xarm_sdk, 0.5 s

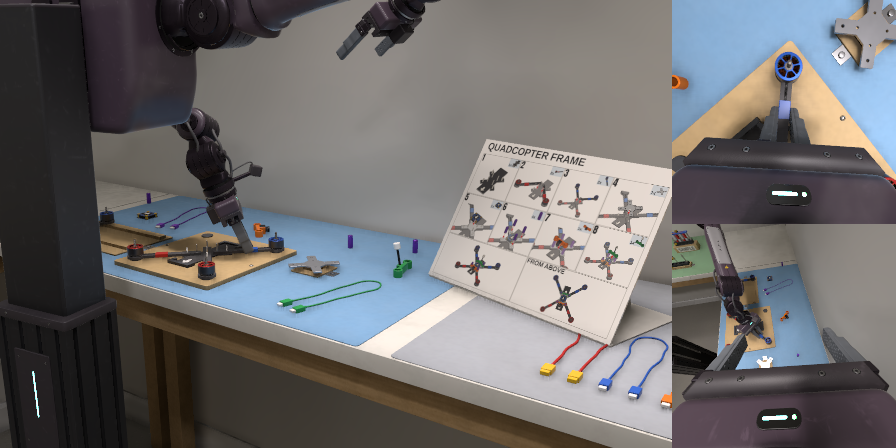R 463 -284 442, 21 75 -63, 97 -25 2, 110. L 375 -48 26, 23 -30 -93, -80 -60 0, 15. Base. Camera -895 -925 494, 86 44 -26, 46 -89 -1
right.set_servo_cartesian([462.7, -284.1, 441.9, 178.0, -51.2, 77.2])
right.set_gripper_position(850)
left.set_servo_cartesian([374.8, -48.0, 26.4, -179.8, -22.3, -53.1])
left.set_gripper_position(118)
base.move(0.0, 0.0, 0.0)

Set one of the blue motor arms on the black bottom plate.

right.set_servo_cartesian([462.8, -284.3, 441.7, 177.9, -51.1, 77.3])
left.set_servo_cartesian([374.8, -47.3, 24.8, -179.8, -21.7, -53.1])
left.set_gripper_position(211)
base.move(0.1, 0.0, 0.0)
